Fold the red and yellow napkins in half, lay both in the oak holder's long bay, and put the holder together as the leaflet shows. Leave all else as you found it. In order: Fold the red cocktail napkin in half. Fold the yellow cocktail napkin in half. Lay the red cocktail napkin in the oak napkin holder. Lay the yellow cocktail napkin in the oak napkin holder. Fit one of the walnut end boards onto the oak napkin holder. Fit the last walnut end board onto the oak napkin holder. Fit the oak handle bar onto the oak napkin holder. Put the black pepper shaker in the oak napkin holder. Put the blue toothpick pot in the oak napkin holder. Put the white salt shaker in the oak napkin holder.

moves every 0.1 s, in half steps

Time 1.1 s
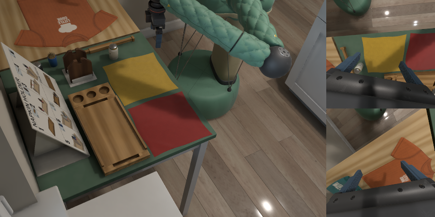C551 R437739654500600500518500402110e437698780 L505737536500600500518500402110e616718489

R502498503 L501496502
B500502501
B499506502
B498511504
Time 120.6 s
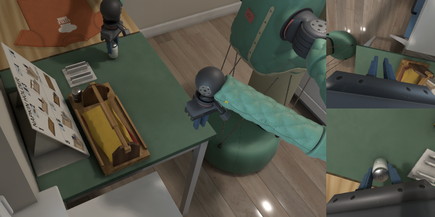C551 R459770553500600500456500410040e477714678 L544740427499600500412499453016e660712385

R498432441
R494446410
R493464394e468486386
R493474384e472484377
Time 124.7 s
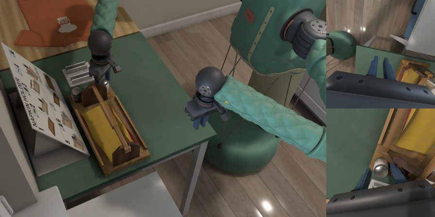C551 R455767496500600500456500410054e468713623 L544740427499600500412499453016e660712385

R522408519e501462502
R540410538e501458523
R559424552
R570432561
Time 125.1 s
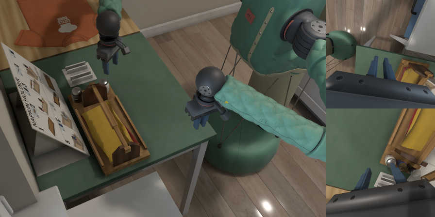C551 R464750504499600500455500410054e468704629 L544740427499600500412499453016e660712385

R573438561
R573444561e503482544
R572452560e505478543
R559464552e504486531
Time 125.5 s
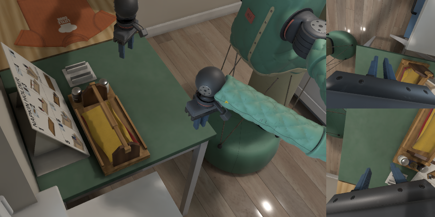C551 R478740516499600500456499410054e469699640 L544740427499600500412499453016e660712385

R545478537
R523488520
hold
hold
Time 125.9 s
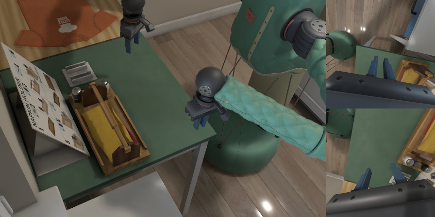C551 R482738519500600500456500410054e470698644 L544740427499600500412499453016e660712385

hold
hold
hold
hold
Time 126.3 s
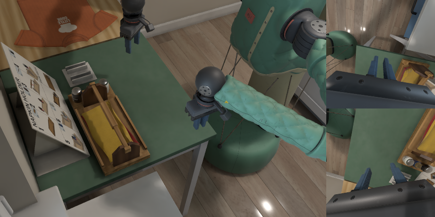C551 R482738519500600500455500410054e470698644 L544740427499600500412499453016e660712385

hold
hold
hold
hold
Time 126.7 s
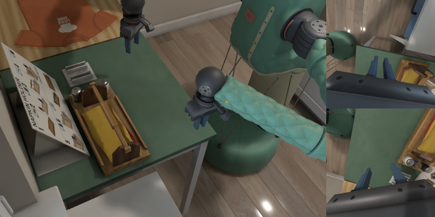C551 R482738519500600500455500410054e470698644 L544740427499600500412499453016e660712385

done
